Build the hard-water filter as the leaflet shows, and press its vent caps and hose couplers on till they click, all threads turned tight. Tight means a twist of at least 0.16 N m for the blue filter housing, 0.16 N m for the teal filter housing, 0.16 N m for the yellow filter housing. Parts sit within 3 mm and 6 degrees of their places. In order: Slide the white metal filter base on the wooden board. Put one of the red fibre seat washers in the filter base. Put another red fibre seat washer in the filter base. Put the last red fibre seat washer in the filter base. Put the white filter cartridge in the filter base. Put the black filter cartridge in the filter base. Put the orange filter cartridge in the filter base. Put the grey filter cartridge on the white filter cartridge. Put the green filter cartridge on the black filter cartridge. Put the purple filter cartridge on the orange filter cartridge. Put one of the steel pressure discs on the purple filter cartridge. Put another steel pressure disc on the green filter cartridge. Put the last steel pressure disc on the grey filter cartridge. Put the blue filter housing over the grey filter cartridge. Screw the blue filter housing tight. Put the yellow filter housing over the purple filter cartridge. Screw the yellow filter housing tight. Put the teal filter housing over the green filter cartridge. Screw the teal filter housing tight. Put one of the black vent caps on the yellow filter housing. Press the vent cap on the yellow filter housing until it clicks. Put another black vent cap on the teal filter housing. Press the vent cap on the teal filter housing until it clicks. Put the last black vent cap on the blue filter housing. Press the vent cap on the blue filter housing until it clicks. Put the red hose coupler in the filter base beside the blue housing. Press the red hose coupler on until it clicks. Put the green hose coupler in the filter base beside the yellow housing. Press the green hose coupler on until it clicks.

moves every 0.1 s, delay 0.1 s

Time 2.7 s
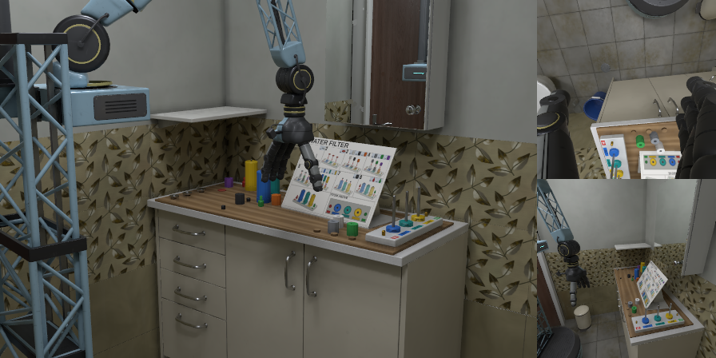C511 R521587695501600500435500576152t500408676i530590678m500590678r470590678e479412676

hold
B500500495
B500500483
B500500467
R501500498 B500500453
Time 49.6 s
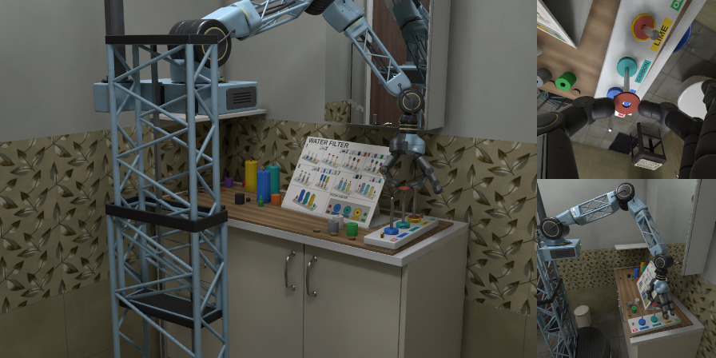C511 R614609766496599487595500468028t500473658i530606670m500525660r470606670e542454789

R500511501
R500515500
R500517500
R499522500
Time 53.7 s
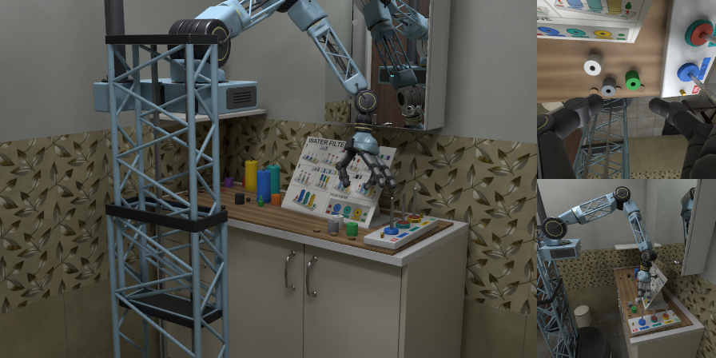C511 R575610782489598481568494427060t500457667i530624657m500541669r470624657e514451810

R459502536498510502500e465504519
R458503537498510502500
R459502537498509502500
R459502537498509503500
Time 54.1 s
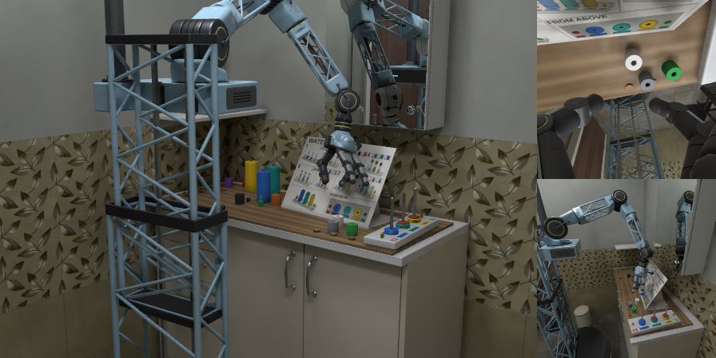C511 R557611797483597480557493418060t500457667i530624657m500541669r470624657e498452819

R459502536498510503500
R459502536498510502500e470504510
R459502536499510502500e470504509
R459502537499510503500e472504508
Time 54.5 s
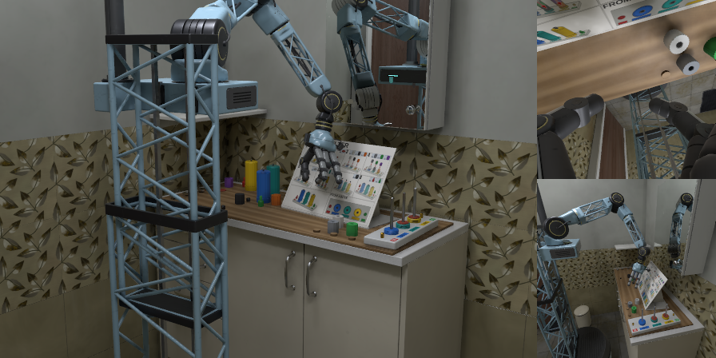C511 R539612813478595480545491411060t500457667i530624657m500541669r470624657e485453824

R460502536499509503500e474504507
R460502536499509502500
R459502536499510502500
R459502536499510503500
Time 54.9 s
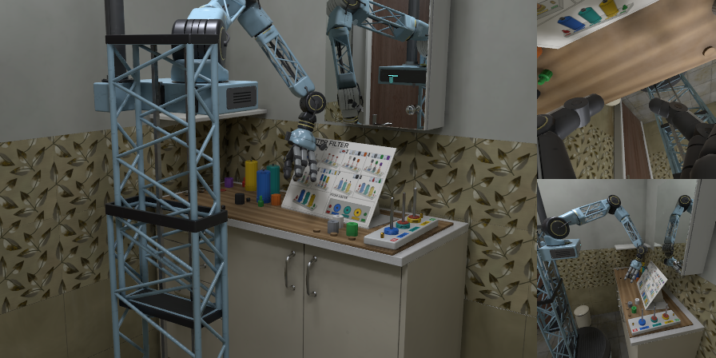C511 R521612829472594481532491406060t500457667i530624657m500541669r470624657e472455827

R459502535499510503500e478505504
R460502536499510503500
R459502536499510503500
R460501537500510503500
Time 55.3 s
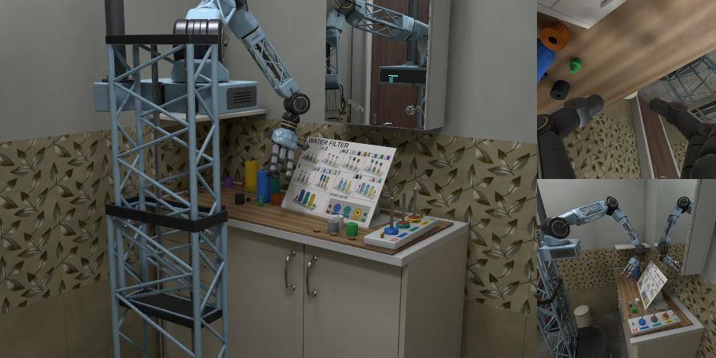C511 R504613844466593484517489402060t500457667i530624657m500541669r470624657e462457829

R461502536500510503500e481505502
R461503537500510503500
R462507539500510503500
R465509540500510503500
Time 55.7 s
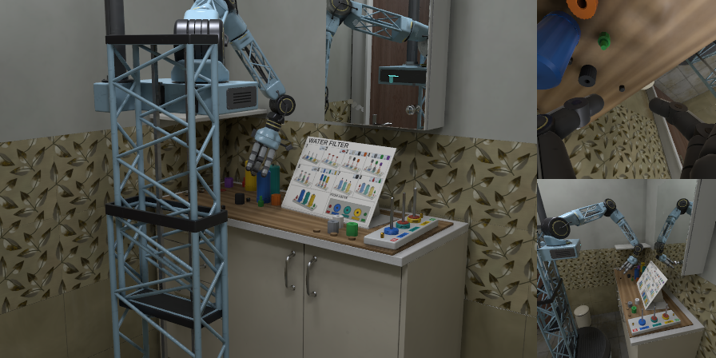C511 R486614860461591488503489401060t500457667i530624657m500541669r470624657e454459830

R468511541500511503500e489519505
R468511542500511503500
R468513543500511503500
R470513543501511503500
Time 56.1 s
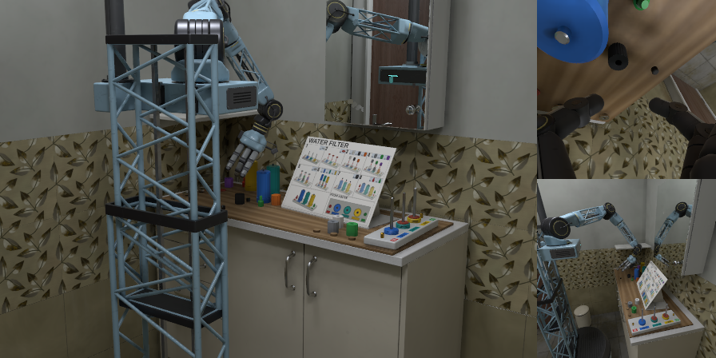C511 R471618878456589493488487402060t500457667i530624657m500541669r470624657e450467831

R471514542501512503500
R470515542501512503500e494525504
R471519542502512503500e495529504
R473524540502512504500e499532503
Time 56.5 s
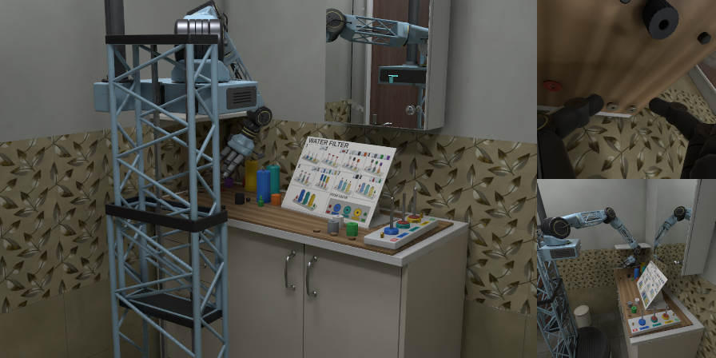C511 R458624896451587501473485405060t500457667i530624657m500541669r470624657e448477833

R476526538502513504500
R479526536502512504500
R485522530503509503500
R492517522502506502500
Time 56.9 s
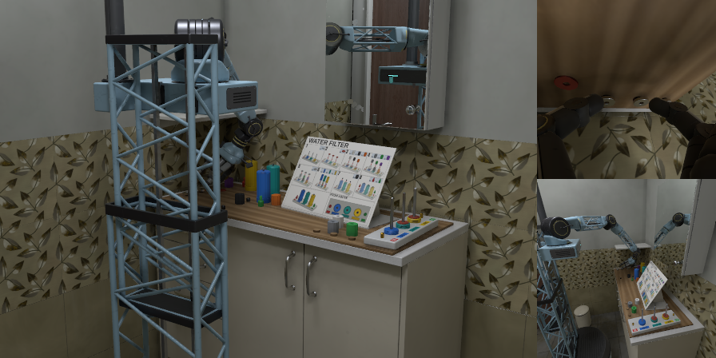C511 R447634913447585510458484411060t500457667i530624657m500541669r470624657e448491834

R499508512502504500500
R502503504
hold
hold
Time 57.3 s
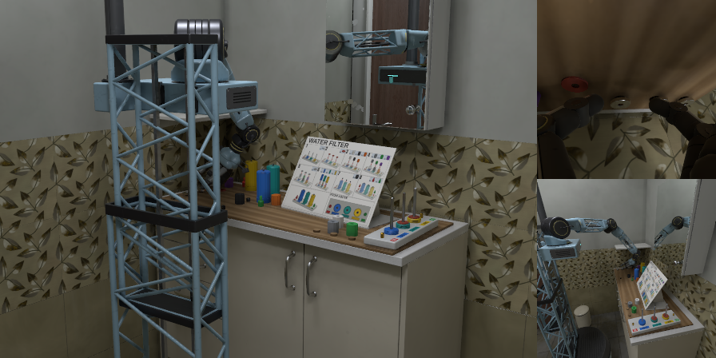C511 R444638919447584515453485413060t500457667i530624657m500541669r470624657e449498835

hold
hold
hold
R501500500
hold
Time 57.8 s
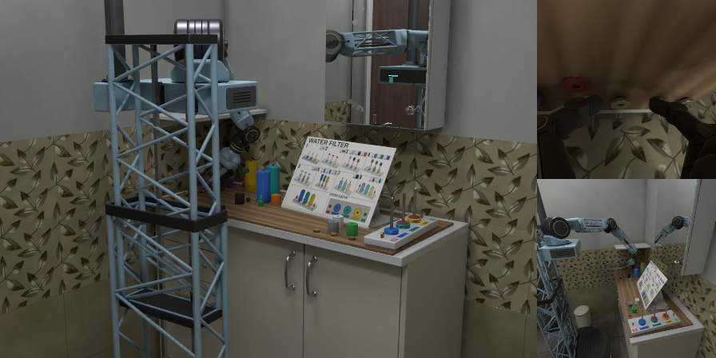C511 R445639919447584515452486413060t500457667i530624657m500541669r470624657e449498835

hold
hold
R503502507
R506504515
R507507518
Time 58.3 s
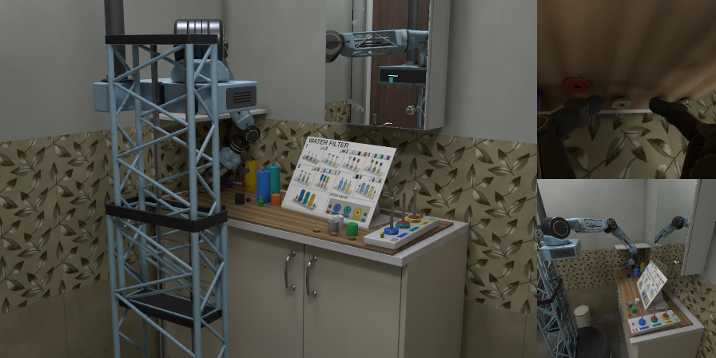C511 R445639920447584515452486413060t500457667i530624657m500541669r470624657e450499835

R506508517
R503509511
R502508505
hold
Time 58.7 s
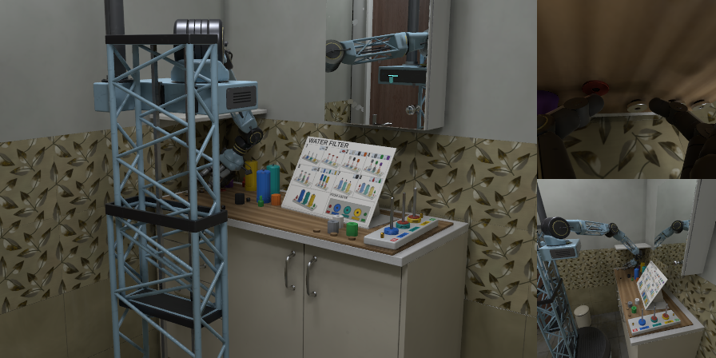C511 R447642926447584515453485413060t500457667i530624657m500541669r470624657e454509834

hold
R500500500
hold
hold
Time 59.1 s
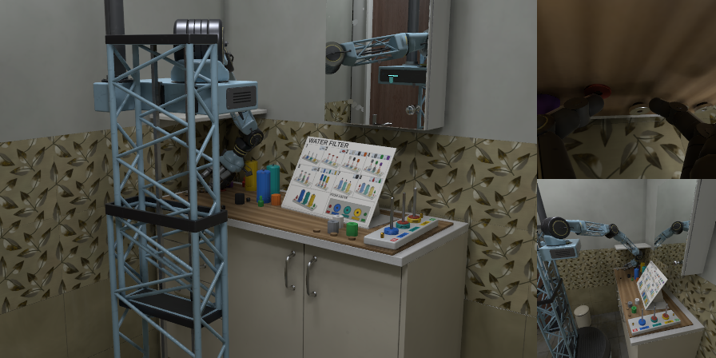C511 R448643927447584515453486413060t500457667i530624657m500541669r470624657e454510834

R500501500
R499502500
hold
R500501498
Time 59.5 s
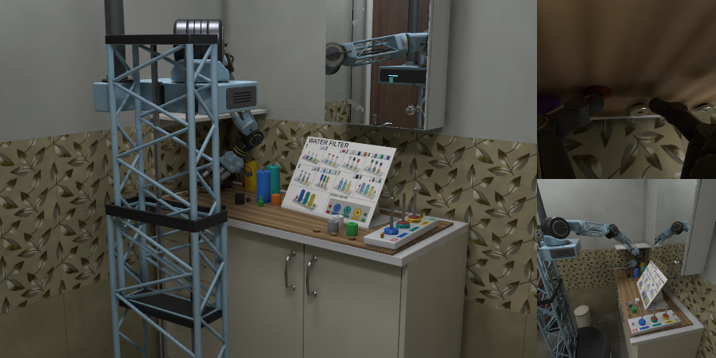C511 R448644927447584515452486413060t500458667i530624657m500541669r470624657e454511834

R499501490
R499501482
R499500476
R499500474
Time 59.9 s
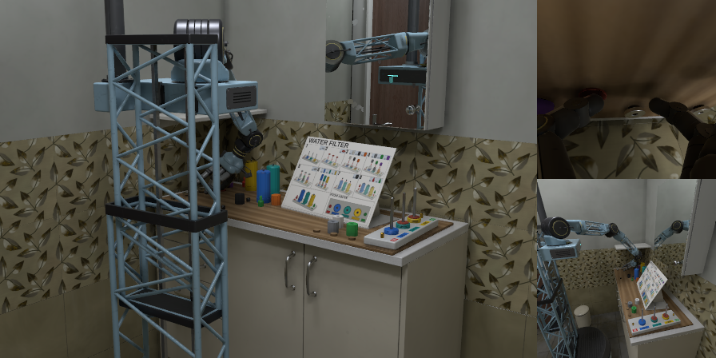C511 R447644923447584516452486413060t500457667i530624657m500541669r470624657e453507834

R498500474
R498501474499499501500
R498501474
R499501474
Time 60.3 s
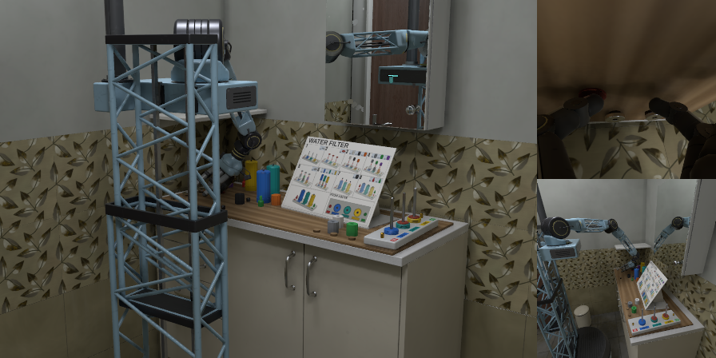C511 R446644913447583516453486413061t500457667i530624657m500541669r470624657e452498835

R498501474
R498501474t500501501
R499501474
R499501473
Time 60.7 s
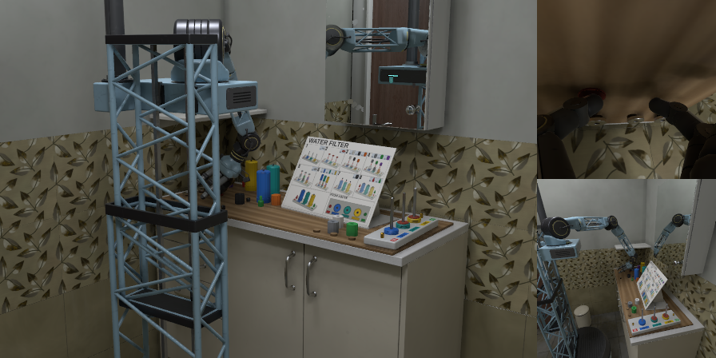C511 R446644902447583516453487413061t500456667i530624657m500541669r470624657e452491835

R498501473t500502500
R498502474
R498501474t500503500
R498501474t500503499
